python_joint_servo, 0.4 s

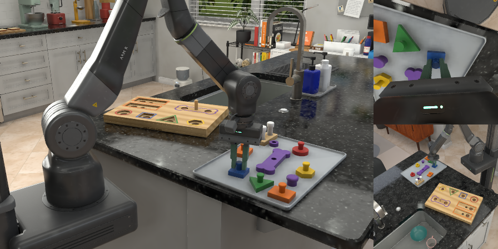R joints 14 39 98 0 43 -47, 473 -170 35, 0 1 -100, -54 84 0, 19. Torso joints 524. Base. Camera -248 -881 531, 56 75 -35, 80 -60 -1
arm.servo_j([0.246, 0.679, 1.709, 0.008, 0.753, -0.817])
arm.gripper.move(0.019)
torso.move(0.524)
base.move(0.000, 0.000, 0.000)

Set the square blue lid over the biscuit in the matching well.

arm.servo_j([0.247, 0.660, 1.704, 0.008, 0.777, -0.818])
arm.gripper.move(0.000)
